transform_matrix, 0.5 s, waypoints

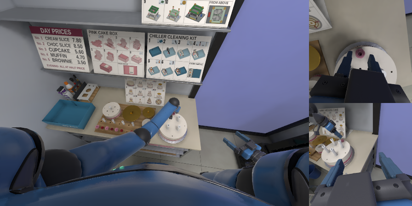R 331 -464 291, 81 42 -40, 46 -89 0, 94. L 586 -136 155, 30 -16 -94, -46 -89 0, 43. Base. Camera 103 4 940, 58 4 -82, 7 -100 0
right matrix: 0.358 0.458 0.814 0.331 0.189 -0.889 0.417 -0.464 0.914 0.005 -0.405 0.291; gripper: 0.094
left matrix: 0.834 -0.461 0.303 0.586 -0.433 -0.888 -0.156 -0.136 0.341 -0.001 -0.940 0.155; gripper: 0.043
base: 0.000 0.000 0.000

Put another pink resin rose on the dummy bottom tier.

left matrix: 0.907 -0.261 0.332 0.559 -0.244 -0.965 -0.090 -0.055 0.344 0.001 -0.939 0.182
